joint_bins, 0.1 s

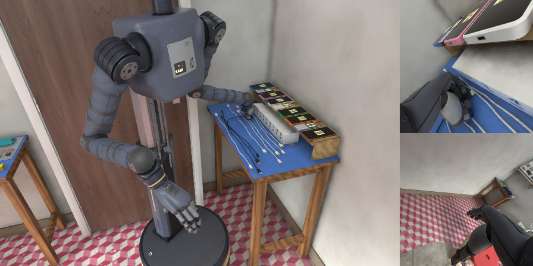R joints -28 13 17 131 29 -71 -14, 340 -301 179, 0 0 -100, 99 17 0, 96, tips 15 -12 123, 21 106 124, 4 106 125, -13 107 122, -28 104 102. L joints -26 3 52 84 -20 -55 79, 55 619 -4, -3 8 -100, 42 -91 -8, 7, tips 17 -31 106, 18 -63 108, 6 -43 74, -10 -40 66, -21 -39 59. Torso joints 897. Base. Camera 752 -673 830, -55 64 -54, 78 62 -5

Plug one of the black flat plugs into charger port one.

128 128 128 128 128 128 128 255 128 128 128 128 128 128 128 128 128 128 128 128 128 128 128 128 128 128 128 128 128 128 15 129 126 128 128 130 127 128 128 128 128 128 128 128 128 128 128 128 128 128
